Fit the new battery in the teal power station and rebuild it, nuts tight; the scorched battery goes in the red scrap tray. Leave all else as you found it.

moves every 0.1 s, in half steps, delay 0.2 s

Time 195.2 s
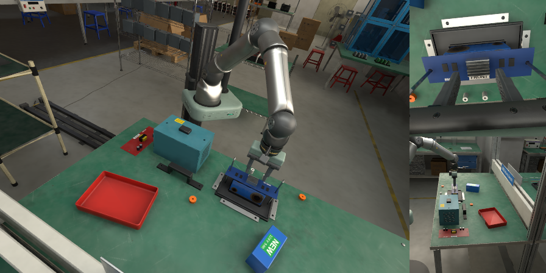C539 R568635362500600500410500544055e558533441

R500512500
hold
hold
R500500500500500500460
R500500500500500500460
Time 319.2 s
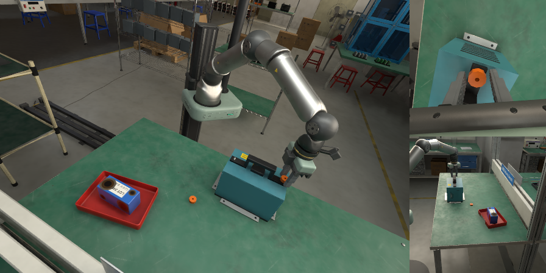C539 R589624351500600500517500401036e551541430

R500502500500392500500
R500500500500392500500
R500500500500392500500
R498500500500392500500
R500500500500396500500
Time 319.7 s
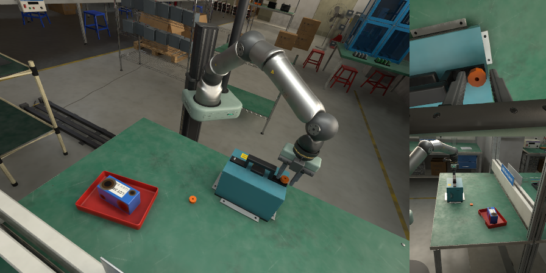C539 R589624352500600500594500465036e545542427

R500500500500416500500
R500500500500444500464
R500500500500490500500
R500500500500538498500
R500500500500576498500
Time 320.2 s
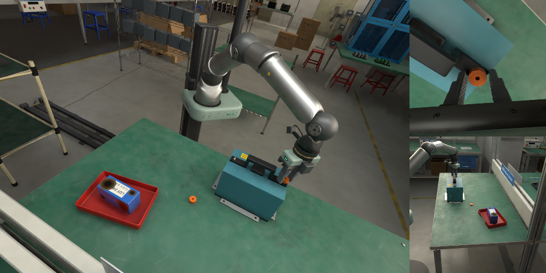C539 R589624352500600500597500526026e542543425

R500500500500598500500
R502500500500606500500
R502500500500608500500
R502500500500608500500
R502500500500608500500
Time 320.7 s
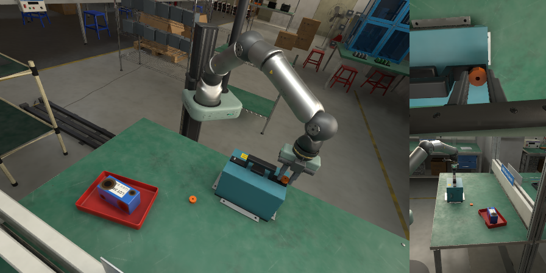C539 R589624352500600500580500441026e547541428

R502500498500608500500
R502500498500608500500
R502500498500608500500
R502502498500608500500
R502502498500608500500
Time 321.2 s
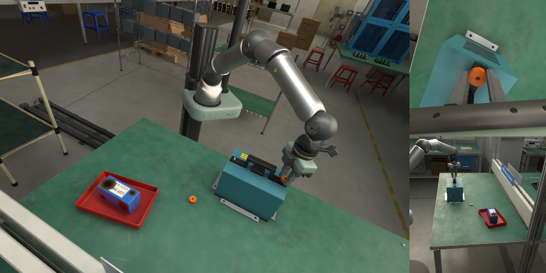C539 R589624352500600500499500400026e551540430

R503502496500608500500
R503502496500610500500
R503502496500608500500
R503502496498608500500
R503502496498608500500e530504511
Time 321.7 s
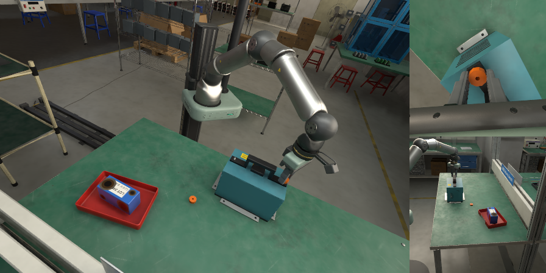C539 R589624352500600501408500460026e559541433

R501502496500608500500
R501502496500608500500
R501502496500610502500
R501502496500608502500
R501502496500608502500
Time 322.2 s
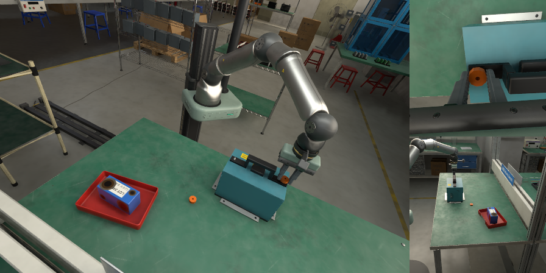C539 R589624352500600501420500560026e566542436

R500502498500608502500
R498502498500608500500
R498502498500608500500
R498502498500608500500
R500502500500608502500
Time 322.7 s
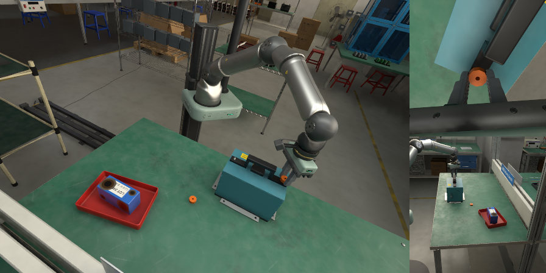C539 R589624352500600500511500599026e572544438

R500502500500608502500
R500502500500606500500
R500502500500586500500
R500502500500560500510
R500502500500532500500
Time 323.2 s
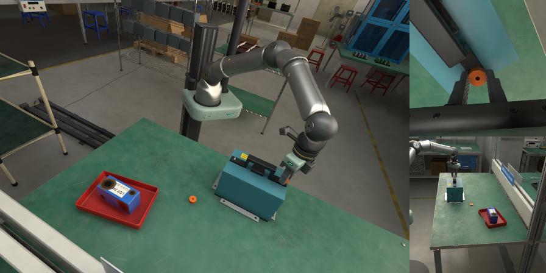C539 R589624351500600500589500546026e577547439

hold
hold
hold
hold
R500500500500476500500e502502500
R500500500500450500500
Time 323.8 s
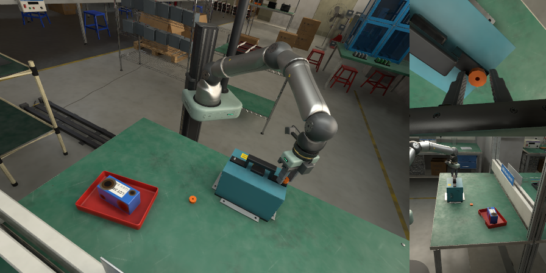C539 R589624351500600500594500534036e578548439

R500500500500424500500
R500500500500402500500
R500500500500394500500
R500498500500392500500
R498500500500392500500
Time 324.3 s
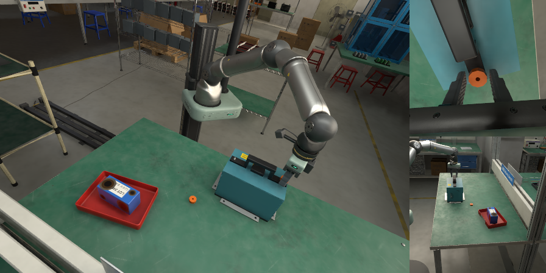C539 R589624352500600500544500590036e574546438

R500500500500392500500
R500500500500392500500
R500500500500392500500
R500500500500392500500
R500498500500392500500
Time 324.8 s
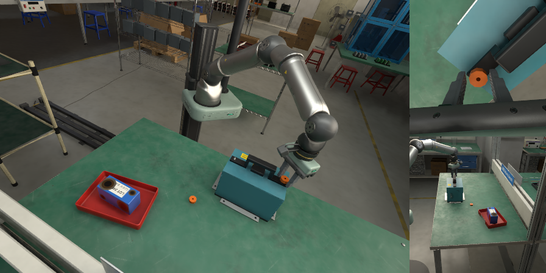C539 R589624352500600500444500583036e568543436

R500500500500392500500
R500500500500392500500
R500500500500392500500
R500500500500392500500
R500500500500392500500
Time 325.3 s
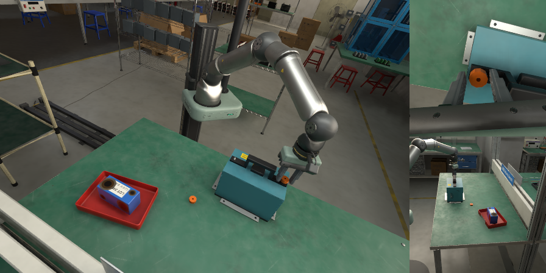C539 R589624352500600499400500493036e561541434

R500500500500392500500
R500500500500392500500e483500492
R500500500500392500500
R500500500500392500500
R498500500500392500500
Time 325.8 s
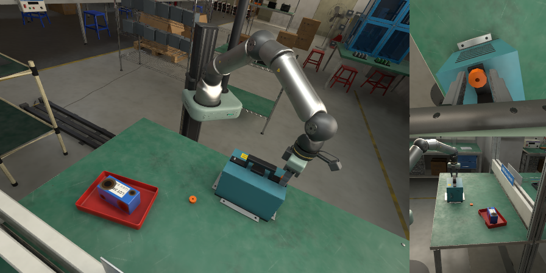C539 R589624352500600500456500410036e555540432

R500500500500392500500
R500500500500394500500
R500500500500394500500
R500500500500392500500
R500500500500392500500
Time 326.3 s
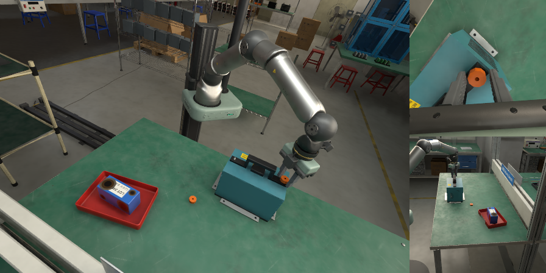C539 R589624352500600500546500411036e550541429

R500500500500392500500
R500500500500392500500
R500500500500396500500
R500500500500414500500
R500500500500444500464
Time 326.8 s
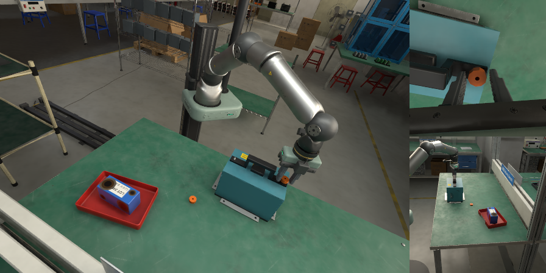C539 R589624352500600500600500505036e543543426

R500500500500492500500
R500500500500538500500
R500500500500574500500
R500502500500598500500
R502502500500608500500
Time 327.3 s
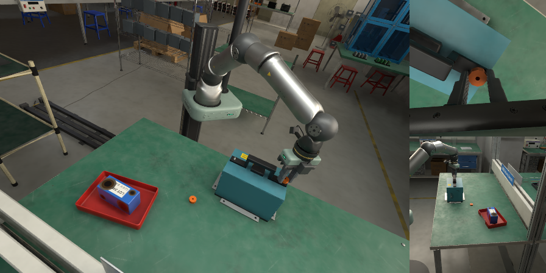C539 R589624352500600500600500499027e543543426

R502502500500608500500
R502502500500608500500
R502502500500608500500
R502502498500608500500
R502502498500608500500
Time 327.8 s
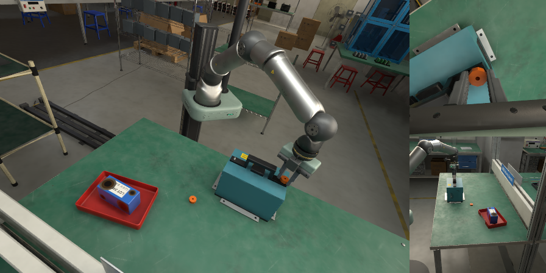C539 R589624352500600500558500418027e548541428

R502502498500608500500
R502502498500608500500
R502502498500608500500
R502502498500608500500
R503502496500608500500
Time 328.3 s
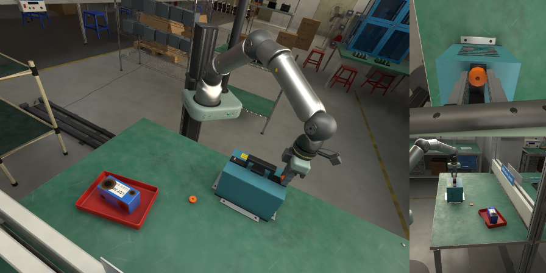C539 R589624352500600500449500414027e555540432

R503502496500608500500e533506509
R503502496500608500500
R503502496500608500500
R501502496500608500500
R501502496500608500500
